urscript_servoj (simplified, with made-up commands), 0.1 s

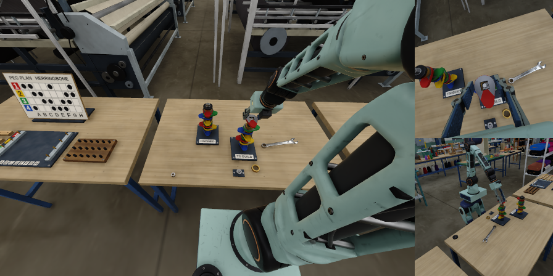R joints -15 0 -23 131 13 20 -20, 485 -45 1099, 49 1 -87, 1 -100 0, 55. Torso joints 412. Base. Camera -5 139 1541, 62 3 -78, 5 -100 0
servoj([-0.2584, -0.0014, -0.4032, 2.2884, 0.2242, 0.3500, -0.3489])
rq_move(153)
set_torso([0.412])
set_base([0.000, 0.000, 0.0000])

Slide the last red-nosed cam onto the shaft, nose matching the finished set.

servoj([-0.2523, 0.0251, -0.4023, 2.3065, 0.2912, 0.3120, -0.4147])
rq_move(161)
